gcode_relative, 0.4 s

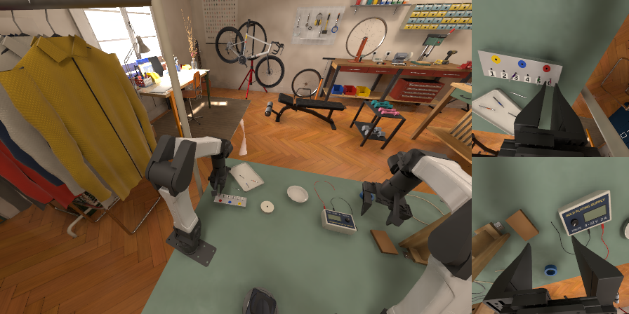R 399 -292 118, 2 1 -100, 4 100 2, 75. L 289 306 54, 1 0 -100, -25 97 0, 16. Camera -84 37 655, 69 33 -65, 43 -90 0

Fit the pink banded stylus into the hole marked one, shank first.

T2 G91 G1 X-0.3 Y0.3 Z-13.1 A0.0 B0.7 C-0.4 S9.2
